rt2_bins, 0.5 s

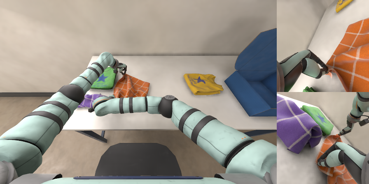R 421 167 13, 3 0 -100, 100 -5 3, 0, tips 10 34 105, 15 39 104, 5 37 61. L 674 115 47, 0 0 -100, -70 71 0, 0, tips 11 -33 104, 14 -44 104, 5 -38 53. Base. Head 0 48. Camera 132 1 564, 58 0 -82, 0 -100 0

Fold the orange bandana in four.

0 128 128 128 128 128 128 255 129 134 124 129 124 125 128 130 126 128 128 128 128 128 128 255 128 128 128 128 128 128 128 128 128 128 128 128 128 128
